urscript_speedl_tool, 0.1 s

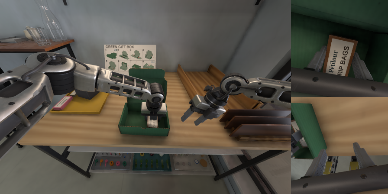R 201 359 264, -35 94 2, 94 35 -6, 60. L 38 427 323, 1 98 17, 100 0 -6, 55. Base. Head 0 40. Camera 446, 0 64 76, 100 0 0

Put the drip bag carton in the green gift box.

speedl(in_tool([0.000, 0.000, 0.000, 0.00, 0.00, 0.00]), a=5) # right
rq_move(115) # right
speedl(in_tool([0.000, 0.000, 0.000, 0.00, 0.00, 0.00]), a=5) # left
rq_move(83) # left
set_base([0.000, 0.000, 0.00])
set_head([0.00, 0.00])
